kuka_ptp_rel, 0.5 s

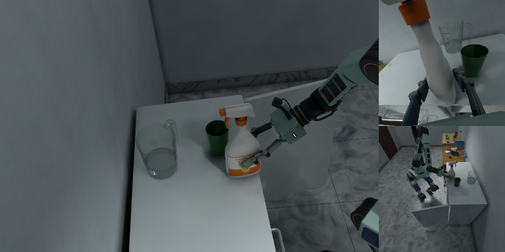R joints -53 22 -60 140 107 68 36, 462 199 813, 47 73 -49, 84 -54 0, 67. Torso joints 128. Camera -122 882 1798, 56 -46 -69, -72 -69 -12

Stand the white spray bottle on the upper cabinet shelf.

PTP_REL {A1 -0.01, A2 -0.21, A3 -0.05, A4 -0.07, A5 -0.28, A6 -0.06, A7 0.15}
GRIP(46.4)
